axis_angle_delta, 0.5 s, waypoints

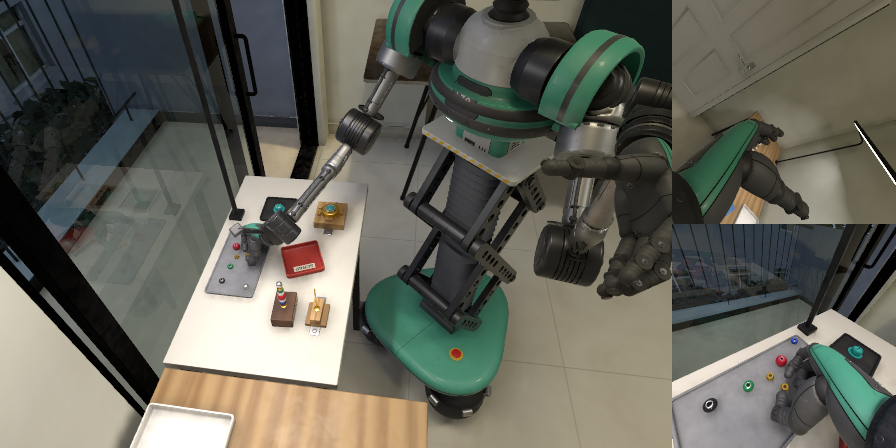R 565 -262 2, 40 -11 -91, -28 -96 -1, 10, tips 17 29 106, 17 65 108, 6 43 74, -10 40 66, -22 39 59. L 477 416 612, 95 -30 6, -30 -90 31, 96, tips 15 12 123, 21 -106 124, 4 -106 125, -13 -107 122, -28 -104 102. Camera 821 504 912, -41 -56 -72, -78 62 -4

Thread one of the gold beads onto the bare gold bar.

right position: 0.0 0.0 0.0; rotation: -0.85 -0.52 0.05 0.5; gripper: 0.2; thumb: 0.0 0.5 0.0; index: 0.0 -0.8 0.0; middle: 0.0 0.0 0.0; ring: 0.0 0.0 0.0; little: 0.0 0.0 0.0
left position: 0.0 0.0 0.0; rotation: -0.31 -0.95 -0.06 0.4
